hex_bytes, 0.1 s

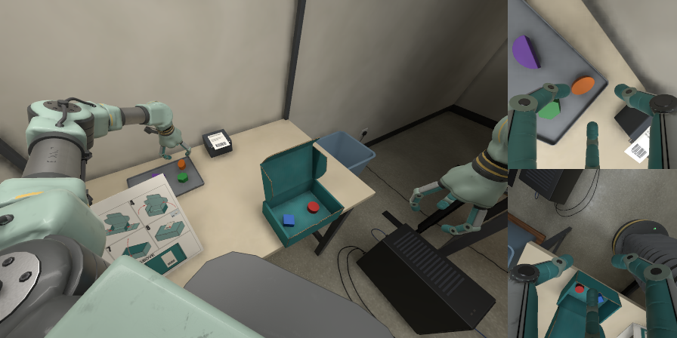R 442 416 245, 0 100 0, -82 0 -57, 60, tips 0 -38 147, 33 19 147, -33 19 147. L -340 573 647, -8 95 29, -27 -30 92, 69, tips 0 42 146, 37 -21 146, -37 -21 146. Base. Camera 678, 0 73 68, 100 0 0

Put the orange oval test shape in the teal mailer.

80080080080080080093A800800800800800800800800800800800800800800800825800800800800800800800800800800800800
